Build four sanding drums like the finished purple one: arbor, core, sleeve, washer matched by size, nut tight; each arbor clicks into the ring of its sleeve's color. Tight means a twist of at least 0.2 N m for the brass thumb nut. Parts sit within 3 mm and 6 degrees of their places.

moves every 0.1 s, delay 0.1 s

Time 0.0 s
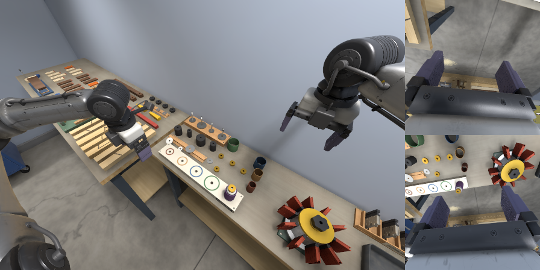C547 R565570315500600500579500439094e585537237 L446594322500600500579500439094e367559306 E538547

hold
B500503500
B500512500
B500525500
B501538500
B501548499
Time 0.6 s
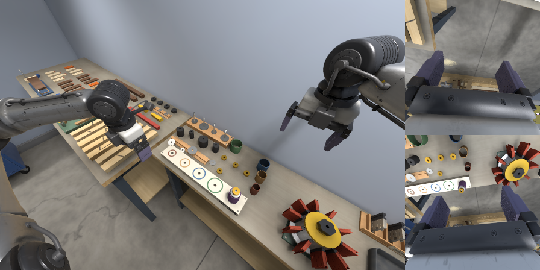C547 R565570315500600500579500439094e585537237 L446594322500600500579500439094e367559306 E538547

B500555499
B500560499
B501564499
B501564499
B500562500
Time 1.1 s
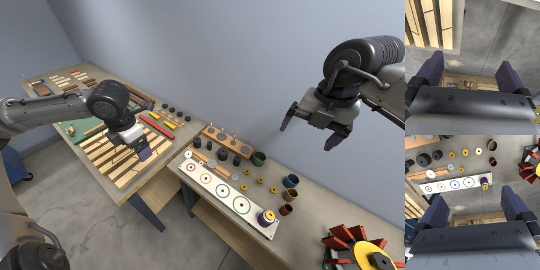C547 R565570315500600500579500439094e588537235 L446594322500600500579500439094e370559303 E538547

B500557500
B501550499
B501540499
B500529500
B500517500
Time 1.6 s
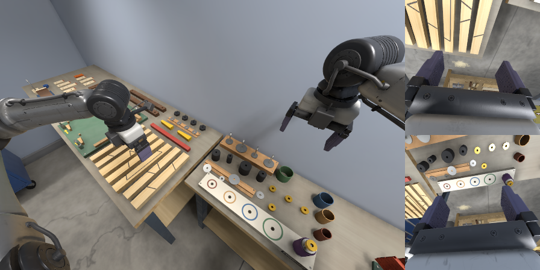C547 R565570315500600500579500439094e585537237 L446594322500600500579500439094e367559305 E538547

hold
hold
hold
hold
hold
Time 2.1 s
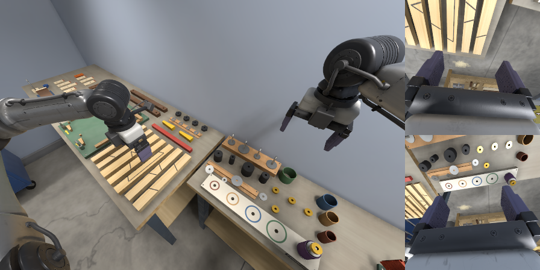C547 R565570315500600500579500439094e585537237 L446594322500600500579500439094e367559306 E538547

hold
hold
E496501
E477508
E446519
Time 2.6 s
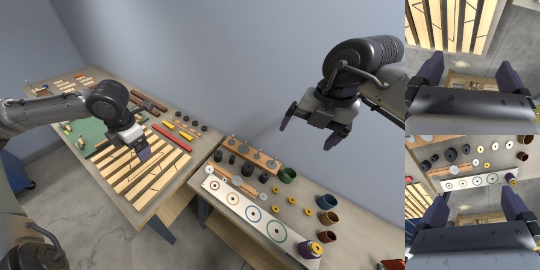C547 R563569317500600500581500441094e585537239 L444594321500600500580500441094e365559302 E537548

E413531
E391539
E387541
E401535
E432524
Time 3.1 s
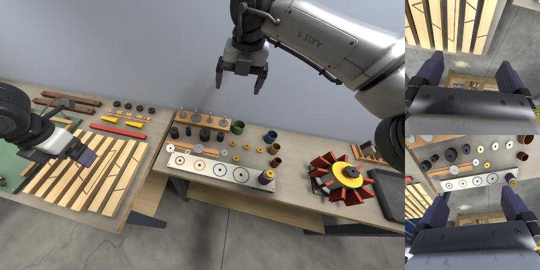C558 R512566340500600500599500488094e569534283 L406590284500600500599500488094e347555229 E507558

hold
hold
hold
hold
hold
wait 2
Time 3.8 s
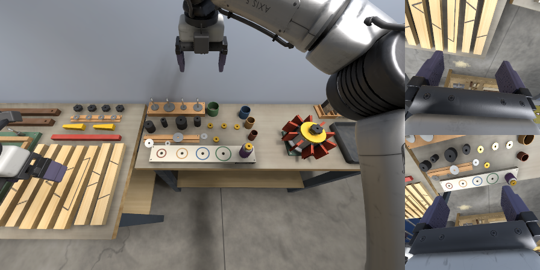C561 R498565341500600500600500501094e562533292 L401590272500600500600500501094e349554210 E500561

hold
L498501502500499499500
L496502504501498498500
L494504506501496497500
L492506508501495496500
L490509511501494495500
L490511514502493494500e499526502
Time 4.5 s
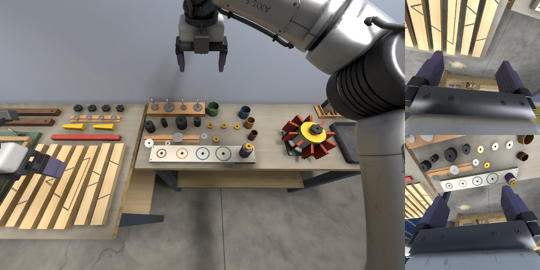C561 R498565341500600500600500501094e562533292 L398592276505600502600495507094e348564210 E500561

L490514517501493494500e500530505
L492517520501493493500e503536511
L496519523501494493500e505540515
L501521526500495493500e508540521
L506522530499496493500
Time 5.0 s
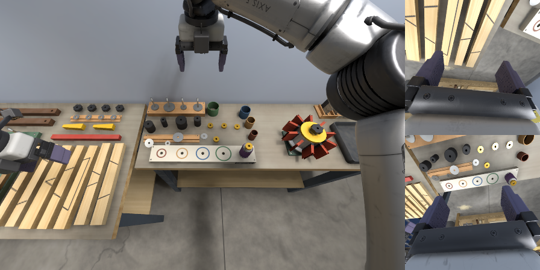C561 R498565341500600500600500501094e562533292 L394600286518598505596482519094e350583217 E500561

L512523533498497493500
L519522536498499494500e519534538
L527519538498501496500e522527543
L533515539498503498500e526521548
L538511540498504500500e530516550
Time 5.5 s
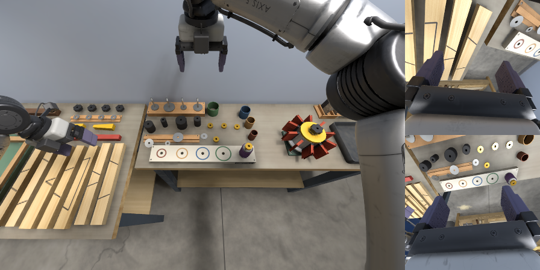C561 R498565341500600500600500501094e562533292 L404612305528596501593472522094e361600239 E500561

L541507539499505502500e532508550
L544502537500506504500e533502549
L545498534500506505500e534496548
L544494531500506506500e535490545
L542490528501506508500e534486540
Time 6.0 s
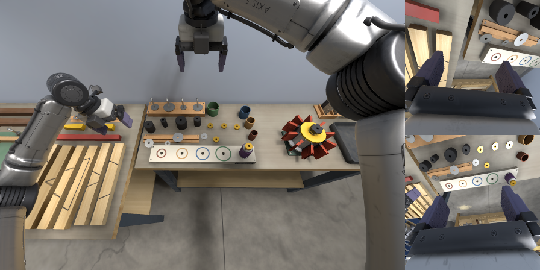C561 R498565341500600500600500501094e562533292 L426614326522597496597479513094e379600265 E500561

L539488524502505508500e532484535
L535488520502505508500e530483530
L530488516502504508500e526482525
L525489513503503507500e522483520
L520490510503503506500e518487515
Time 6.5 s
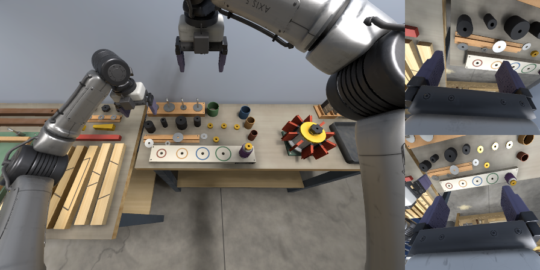C561 R498565341500600500600500501094e562533292 L445607337507600497600494504094e395591281 E500561

L515492507502502505500e514491510
L509495504501501503500e509492507
L504498502e504496503
hold
L500500500
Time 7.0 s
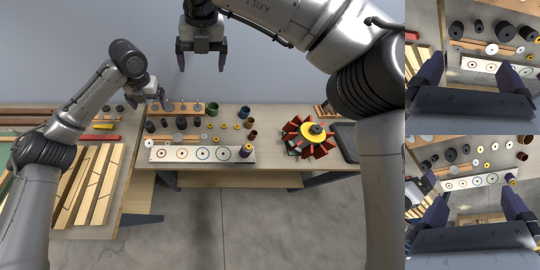C561 R498566341500600500600500501094e562533292 L451605340500600500600500501094e399588285 E500561

hold
hold
L502504509502500500500e502494503
L506509520504500501460e505489505
L509514530506501501460e509486507
L510516535508500500460e514489509
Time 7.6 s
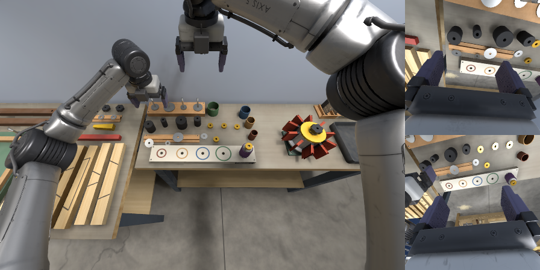C561 R498565341500600500600500501094e562533292 L453607346499600504600500501094e401584287 E500561

L510517537508500500500
L510516535508500500500
L509513528506500500460
L506509519505500500460
L502505510503500500460
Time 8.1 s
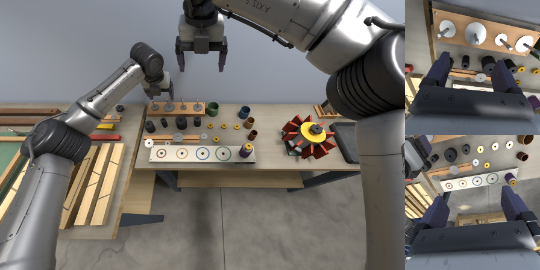C561 R498565341500600500600500501094e562533292 L457615363499599516600501501065e411584291 E500561

L500502503501500500460
L500500500500500500468
hold
hold
hold
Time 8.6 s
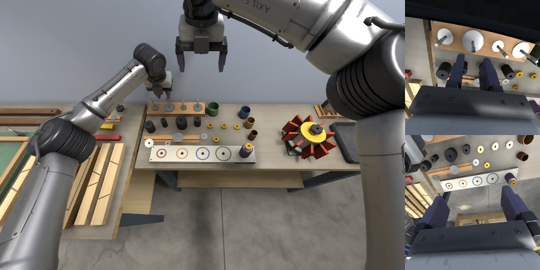C561 R498565341500600500600500501094e562533292 L458616365499599517600501501021e412584291 E500561

L500509506
L500519512
L501524510
L501525506
L500530502
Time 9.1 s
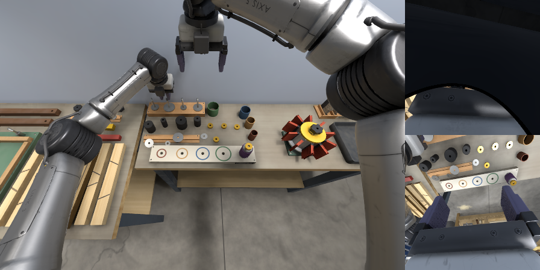C561 R498565341500600500600500501094e562533292 L458624368499599517600501501020e416587292 E500561

L500533500
L500529500
L500522500501500500480
L500512500
hold
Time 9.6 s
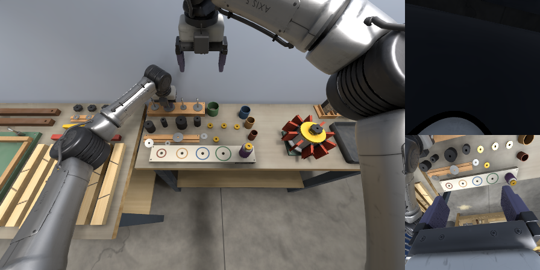C561 R498565341500600500600500501094e562533292 L458638369499598518600501501020e417594290 E500561

hold
hold
hold
R502501499 L499498500
R511508496 L500487500e497490502
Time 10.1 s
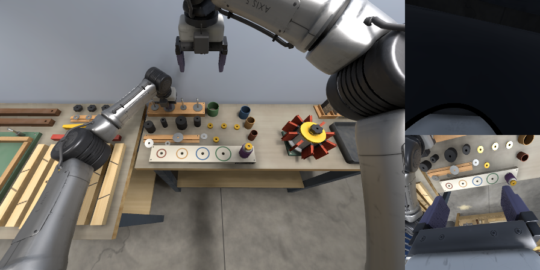C561 R499565341500600500600500501094e563533292 L458638369499598518600501501007e417594290 E500561

R523516494500500500460 L502473499
R533523491500500500460 L511464491
R540528488500500500460 L522465479
R543530487 L533479468
R543530487 L540494461
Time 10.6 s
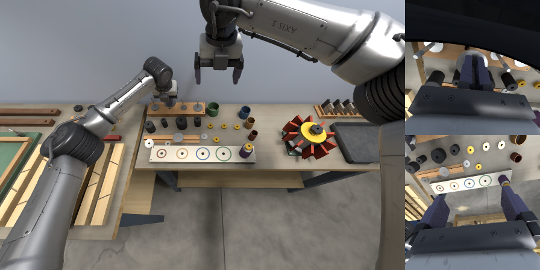C561 R516578336500600500600500501094e584539291 L466623361499598518600501501007e414588291 E500561

R543530487 L544502458
R543530487e542514486 L545503456
R542530488e539513484 L545503456
R542530488499500500465e537514482 L545503457e518508502
R542530488 L545504457e522507503
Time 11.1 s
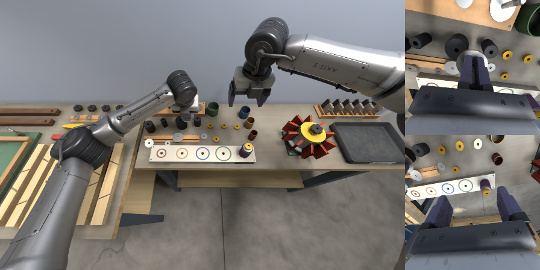C561 R537593330500600500600500501072e607547283 L488624340499598518600501501007e420594291 E500561

R543529487 L546503456
R542529487 L546503456e529505503
R540528488 L545502457e529496505
R532522491 L540502462e528496504
R523516494 L533502468e525495503
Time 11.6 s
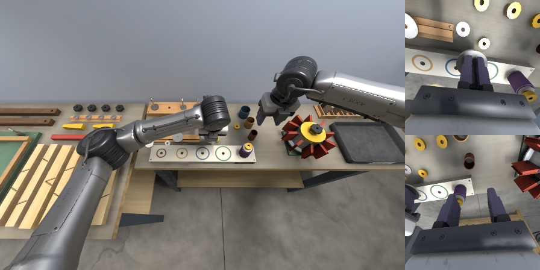C561 R560608324500600500600500501050e624555272 L512626317499598518600501501007e435595293 E500561

R511508497 L522508479e516494502
L511513489e507497501
L503509497
L501502499
hold
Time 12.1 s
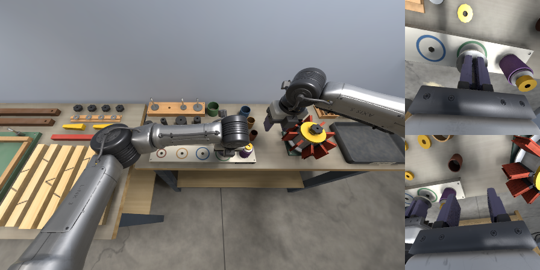C561 R564612322500600500600500501050e626556270 L521630309499598518600501501007e440594294 E500561

hold
R500500500 L499509500
L499518500
L500521499
L500519499
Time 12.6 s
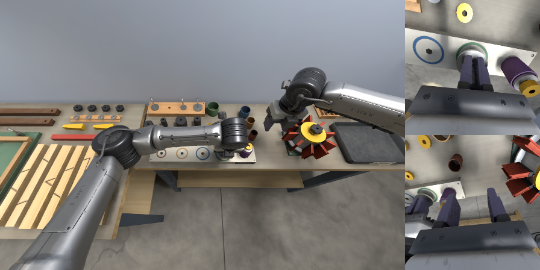C561 R564612322500600500600500501050e626556270 L521635309499598518600501501007e440597293 E500561

L500517500
L500514500
L500513500500500500500
hold
L500506500
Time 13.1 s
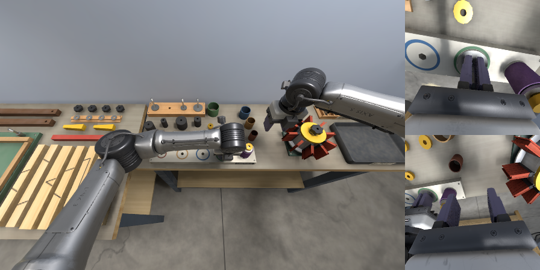C561 R564612322500600500600500501050e626556270 L521639309500598518600500501007e440599292 E500561

L500499500
L500498500
L500497499
hold
hold
